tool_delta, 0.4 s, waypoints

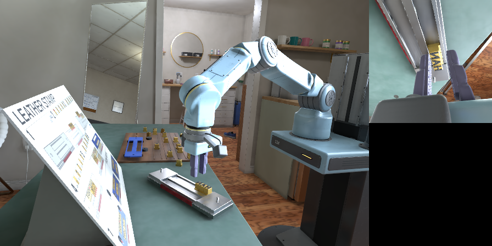R 39 248 559, 0 100 1, 74 -1 68, 21. Base. Camera 312, 1 21 98, 100 -4 0

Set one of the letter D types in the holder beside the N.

R644579485500499528500 B500500500
